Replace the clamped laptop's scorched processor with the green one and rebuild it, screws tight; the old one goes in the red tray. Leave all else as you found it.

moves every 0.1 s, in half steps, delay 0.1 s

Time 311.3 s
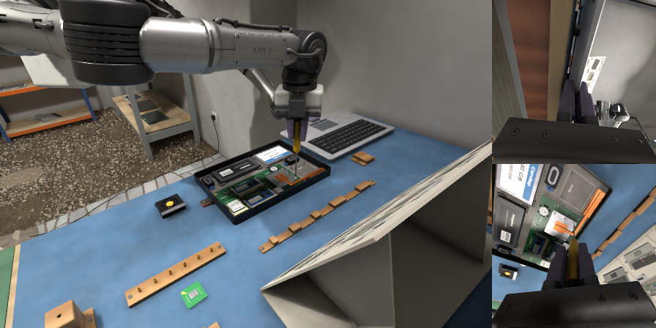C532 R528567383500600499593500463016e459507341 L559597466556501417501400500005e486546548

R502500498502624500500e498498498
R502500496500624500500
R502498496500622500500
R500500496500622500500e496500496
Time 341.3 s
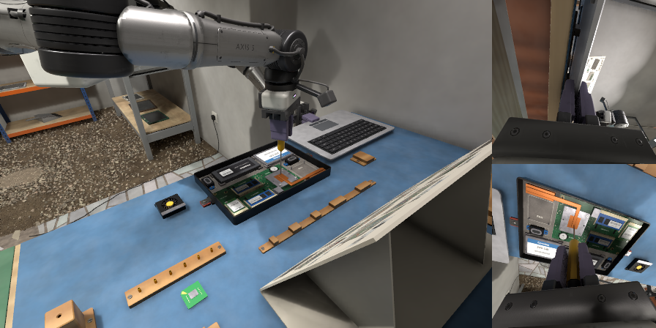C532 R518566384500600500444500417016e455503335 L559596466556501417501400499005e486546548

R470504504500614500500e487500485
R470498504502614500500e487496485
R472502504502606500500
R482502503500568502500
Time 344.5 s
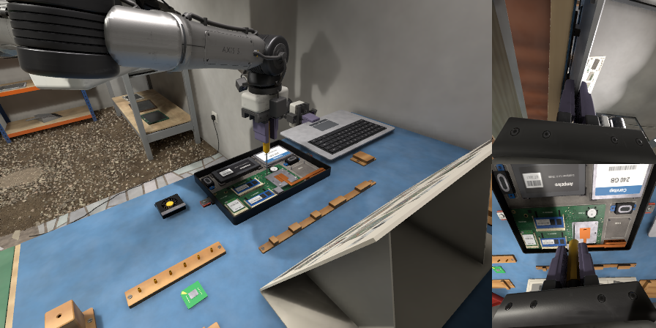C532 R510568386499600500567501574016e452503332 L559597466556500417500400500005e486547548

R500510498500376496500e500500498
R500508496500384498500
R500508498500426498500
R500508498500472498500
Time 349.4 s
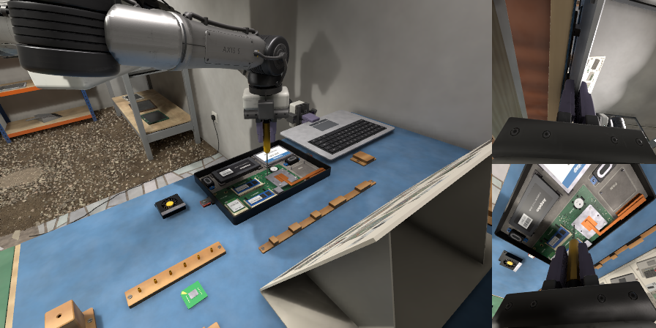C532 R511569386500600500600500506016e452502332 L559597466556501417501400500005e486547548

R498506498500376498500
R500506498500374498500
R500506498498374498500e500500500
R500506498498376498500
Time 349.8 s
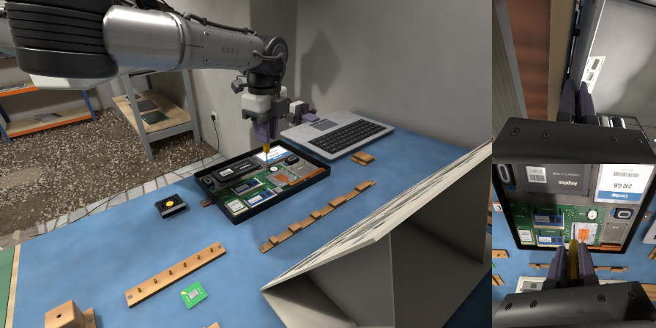C532 R510569386500600500558500581016e452503332 L559597466556501417501400500005e486547548

R500506498500384498500
R500506498500424498500e500500498
R500506498500468498500
hold
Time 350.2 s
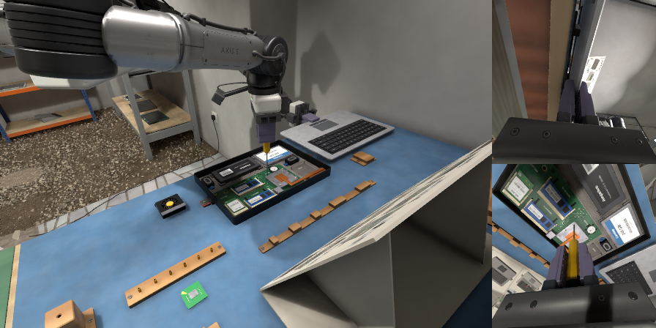C532 R510569385500600500487500599016e452502332 L559597466556501417501400500005e486547548

hold
R500500500
R500494500500508500500
R500492500500550500500
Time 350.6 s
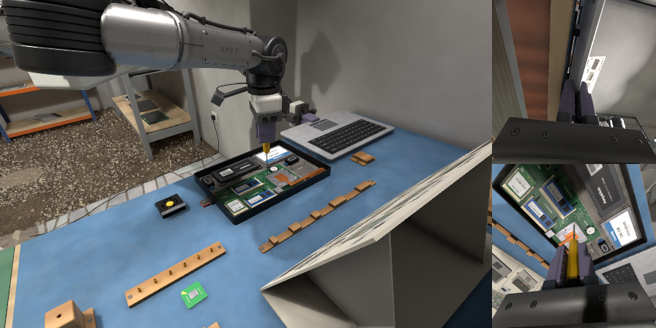C532 R510568385500600500484500599016e452502331 L559597466556501417501400500005e486547548

R500496502500594500500
R500500504500616500500e502498502
R502500504500622500500
R504498502500624500500e504496502
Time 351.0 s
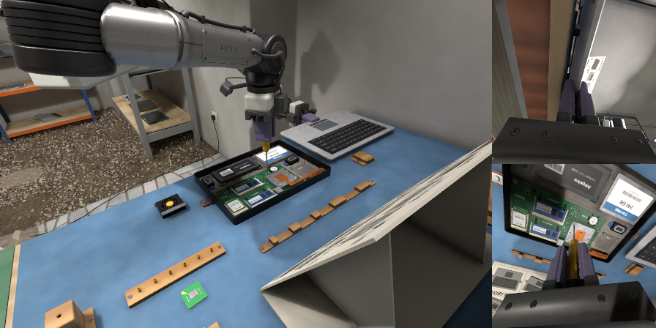C532 R510568386500600500549500587016e452502331 L559597466556501417501400500005e486547548

R502502500500622500500
R502500500500622500500e502496502 Le500500502
R502500500500624500500
R504498500500624500500
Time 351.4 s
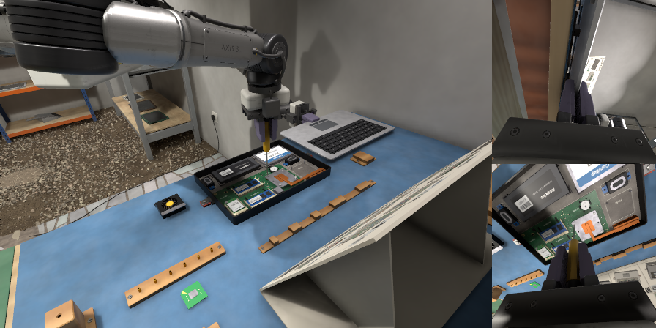C532 R510568386500600500599500516016e452502332 L559597466556500417500400500005e486546548

R502500500502622500500e500498502
R502500500502622500500
R502500498500622500500
R502500498500622500500e500500500
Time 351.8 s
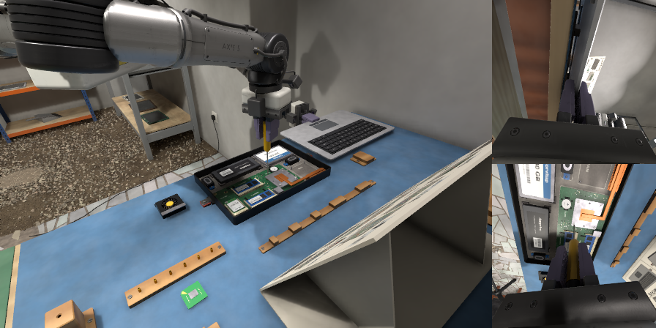C532 R511567386500600500574500433016e452501332 L559597466556501417501400500005e486547548

R500500498500624500500
R500500498502624500500e500498500
R500502496502622500500
R500500496500622500500e498498498
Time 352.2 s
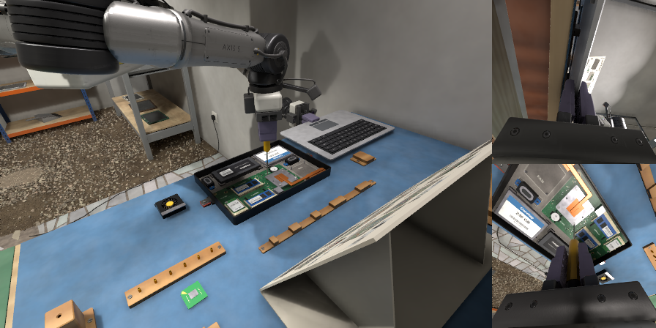C532 R511568385500600500483500401016e452501332 L559597466556501417501400500005e486546548

R500500498500624500500
R500498500500624500500e500498498
R498500498502622500500
R498498498500622500500e498494498 Le500500502
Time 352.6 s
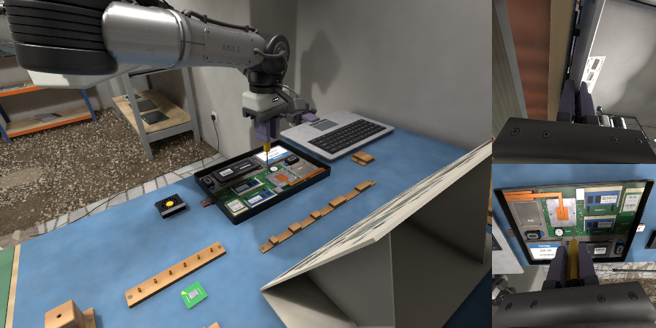C532 R511568385500600500418500442016e452502332 L559597466556501417501400500005e486546548

R498502500500616500500
R500506502500574500500
R498512500500520500500
R500508500500454500500
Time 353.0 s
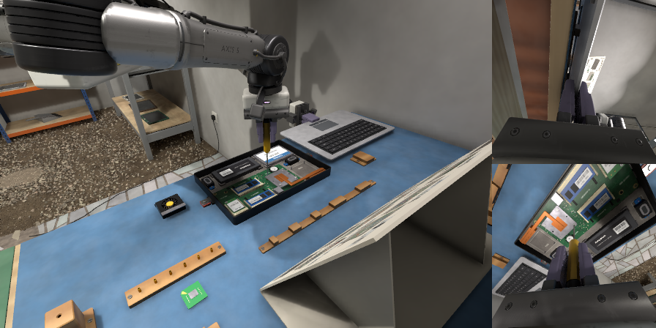C532 R510569385500600500400500503016e452502332 L559597466556501417501400500005e486546548

R502506500500406498500e504502502
R502506500500382500500
R502506502500376498500e502500500
R500506502500374498500
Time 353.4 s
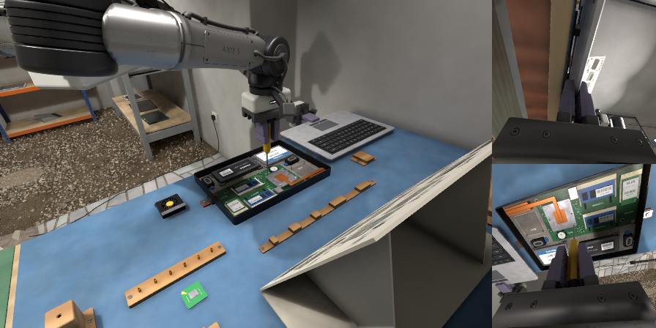C532 R511569385500600500419500442016e452502332 L559597466556501417501400500005e486546548

R500506502498374498500e502500502
R500506502498374500500
R500506502500374500500e502502500
R500506500500376500500
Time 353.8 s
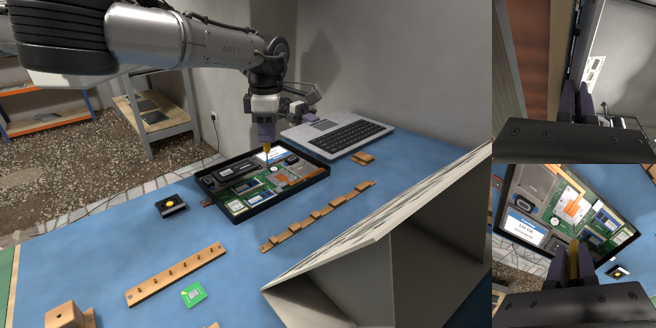C532 R511569385500600500495500400016e452502332 L559597466556501417501400500005e486546548

R498506500500376498500e500498504
R498506502498376498500
R498506500498374500500
R498506500498374500500e500504500
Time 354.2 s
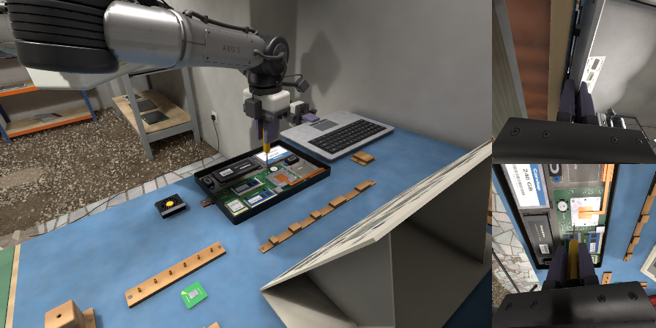C532 R511569386500600500582500442016e453502332 L559597466556501417501400500005e486547548

R498506500500376500500
R498506498500376498500e500500500
R498506498500374498500
R498506498500374498500
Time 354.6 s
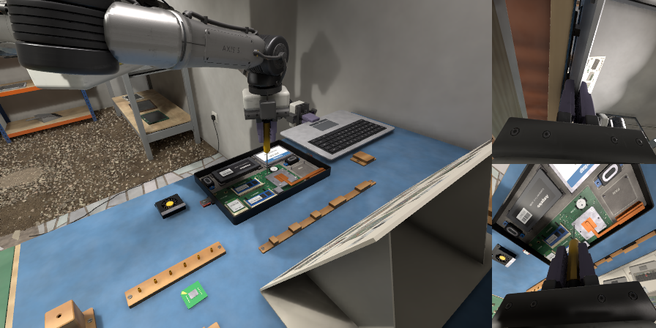C532 R510568386500600500599500516016e452502332 L559597466556501417501400500005e486546548

R500506498498374498500e500504498
R500506498498374498500
R500506498498376498500e500500498
R500506498500376498500
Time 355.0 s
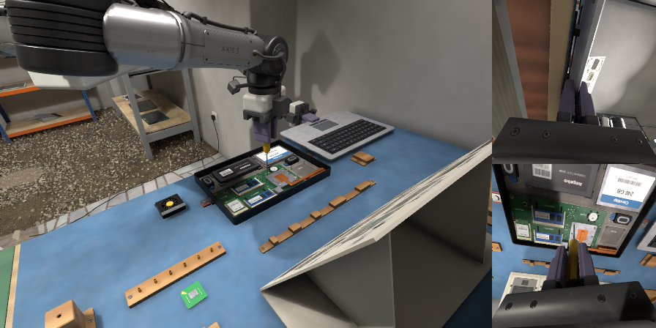C532 R510568386500600500549500587016e452502332 L559597466556500417500400500005e486547548

R500506498500382498500e500500498
R500506498500424498500
R500506500500470498500
hold
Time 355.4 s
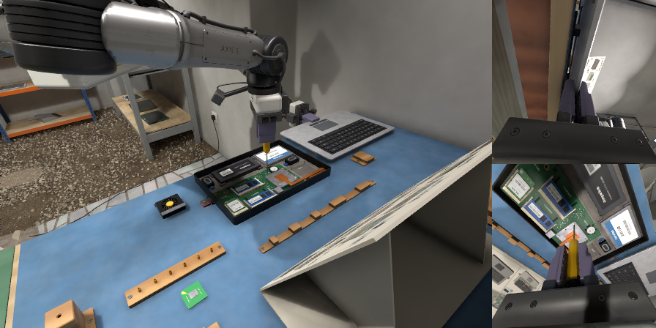C532 R510568385500600500485500599016e452502332 L559597466556501417501400500005e486546548

hold
R500500500
R500494500500506498500
R500492500500548500500
R500496502500594500500e502496502
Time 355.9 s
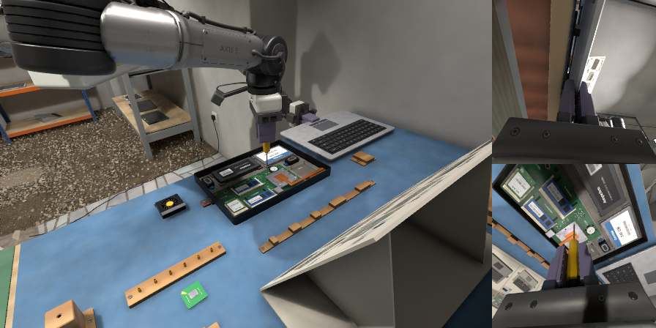C532 R510568385500600500486500599016e452501331 L559597466556501417501400500005e486546548

R500500502500618500500
R500500504500622500500e502494504
R502500502500622500500
R502498502500622500500
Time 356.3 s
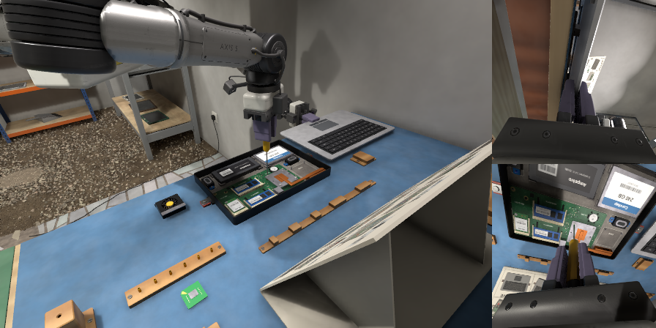C532 R510568386500600500559500581016e452501332 L559597466556501417501400500005e486546548

R502498500502624500500e502500502
R502500500502624500500
R504500500500622500500e502498502
R502502500500622502500
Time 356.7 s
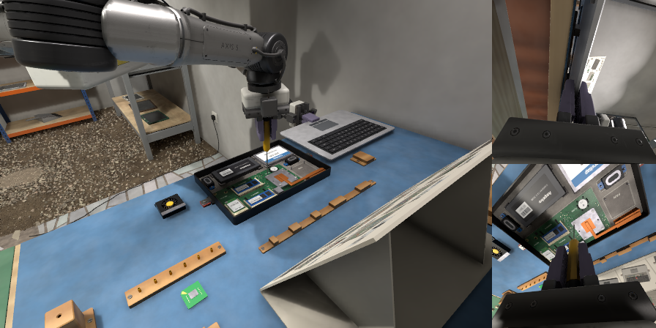C532 R510567386501600500600499505016e452501332 L559597466556501417501400499005e486546548

R502500500500624500500e502498504
R502502498500624500500
R502498498502622500500e500494500
R502498498502622500500
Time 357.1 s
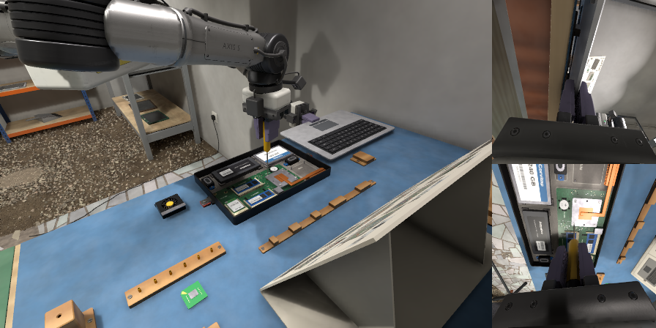C532 R511568386500600499566499425016e453501332 L559597466556500417500400500005e486547548

R502500496500622500500
R500502498500624500500e500502500
R500500498500624500500
R500498498500624500500e500496500
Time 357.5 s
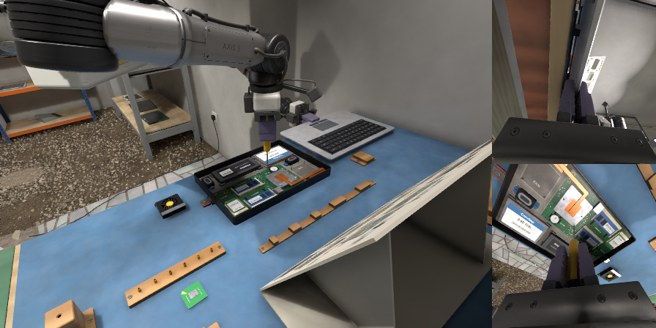C532 R511568385500600500483500401016e452501332 L559597466556501417501400500005e486546548

R498500498500622500500
R498500498500622500500e498496498
R498500498502622500500
R498500500500616498500e498496498
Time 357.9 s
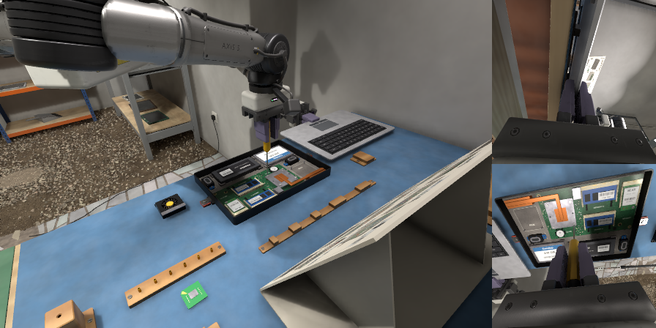C532 R511568385500600500413500451016e452500332 L559597466556501417501400500005e486546548

R498508500500574500500
R500512500500520500500
R502508500500454500500
R502506500500406500500e502504502
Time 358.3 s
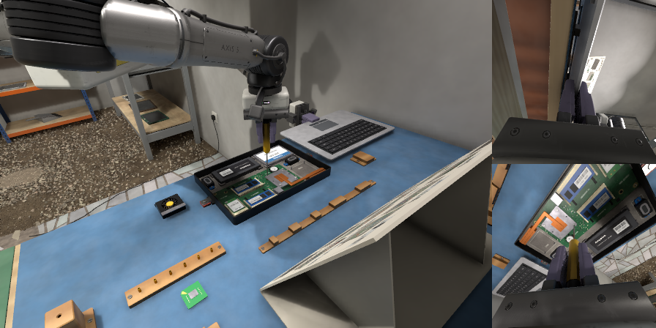C532 R510568385500600500400500499016e452501332 L559597466556501417501400500005e486546548

R502506500500382498500
R502506502500376498500e502502504
R502506502498374498500
R500506502498374498500e502502502
